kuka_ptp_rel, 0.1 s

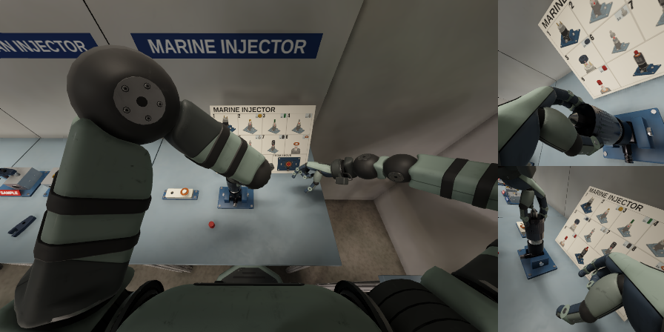R joints 132 61 23 118 8 -18 -53, 425 -181 158, -29 49 -82, 86 51 0, 36, tips 12 6 104, 13 72 106, 5 37 62, -8 34 55. L joints 136 -14 46 116 58 -4 61, 441 53 162, -1 0 -100, -83 -56 1, 45, tips 12 -10 104, 20 -68 105, 5 -69 105, -8 -36 46. Torso joints 774. Base. Head 0 54. Camera 128 -2 677, 58 0 -82, 0 -100 0

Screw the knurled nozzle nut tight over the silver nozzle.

R: GRIP(36.0)
L: PTP_REL {A1 -0.18, A2 -0.09, A3 -0.12, A4 -0.01, A5 -0.05, A6 0.17, A7 0.10}
L: GRIP(30.7)
